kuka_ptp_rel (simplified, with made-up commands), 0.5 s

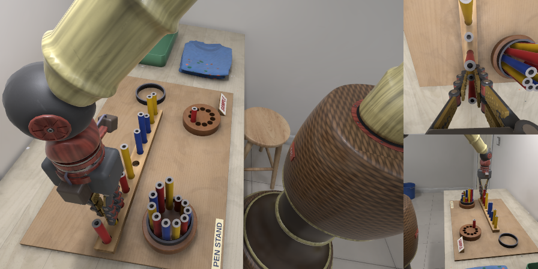R joints -31 42 12 81 0 45 -64, 612 353 95, 0 0 -100, -100 -9 0, 14. Torso joints 244. Camera 435 506 553, 7 -65 -75, -97 -23 10

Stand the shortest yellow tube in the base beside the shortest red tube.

PTP_REL {A1 0.74, A2 -9.99, A3 -0.26, A4 6.71, A5 0.54, A6 3.42, A7 -7.53}
GRIP(10.0)
